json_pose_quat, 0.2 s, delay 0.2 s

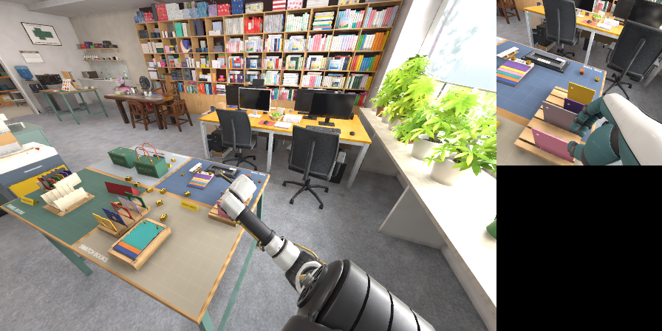R 493 -419 178, 38 19 -90, 38 -92 -3, 13, tips 15 33 124, 24 61 126, 6 61 125, -10 40 66, -21 39 59. Base. Head -46 32. Camera 55 -69 712, 59 -60 -54, -72 -70 0
{"arm": {"position": [0.493, -0.419, 0.178], "rotation": [0.056, -0.958, -0.188, -0.211], "gripper": 0.013, "thumb": [0.015, 0.033, 0.124], "index": [0.024, 0.061, 0.126], "middle": [0.006, 0.061, 0.125], "ring": [-0.010, 0.040, 0.066], "little": [-0.021, 0.039, 0.059]}, "base": [0.000, 0.000, 0.000], "head": [-0.798, 0.564]}

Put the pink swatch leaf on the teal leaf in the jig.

{"arm": {"position": [0.494, -0.420, 0.164], "thumb": [0.015, 0.032, 0.124]}, "head": [-0.796, 0.564]}
